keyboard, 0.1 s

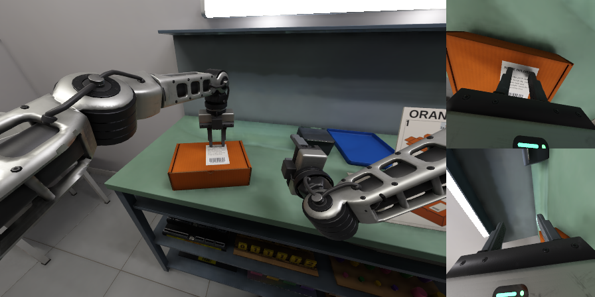R 196 241 346, 12 9 99, 0 100 -9, 66. L -22 290 459, 0 100 0, 100 0 9, 33. Base. Head 1 34. Camera 1249, 0 56 83, 100 0 0

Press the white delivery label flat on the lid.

L> f4
